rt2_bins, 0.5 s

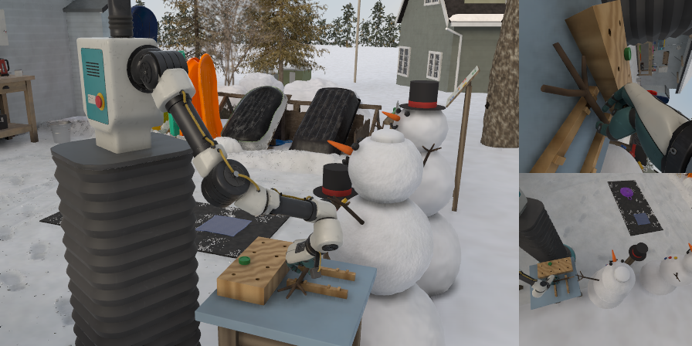R 328 -396 757, 55 21 -81, -44 89 -6, 12, tips 15 27 124, 15 65 125, 6 43 74, -10 40 66, -22 39 60. Base. Camera -640 -1286 1451, 64 72 -28, 75 -66 0

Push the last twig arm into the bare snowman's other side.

0 128 128 127 128 128 128 251 128 132 128 129 123 128 128 128 128 128 128 128 128 128 128 128 128 128
